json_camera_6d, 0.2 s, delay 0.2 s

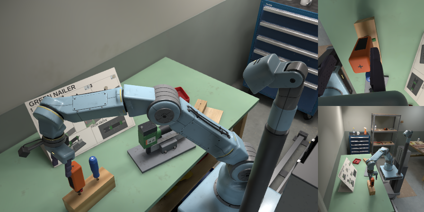R -335 185 973, -11 85 51, -76 -40 51, 60. Base. Camera 1016, 0 -77 -64
{"arm": {"position": [-0.335, 0.185, 0.973], "rotation": [-0.639, 0.336, -0.692, -0.762, -0.404, 0.507], "gripper": 0.060}, "base": [0.000, 0.000, 0.000]}

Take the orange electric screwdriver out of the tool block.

{"arm": {"position": [-0.313, 0.201, 1.012], "rotation": [-0.630, 0.314, -0.710, -0.765, -0.407, 0.499], "gripper": 0.060}, "base": [0.000, 0.000, 0.000]}
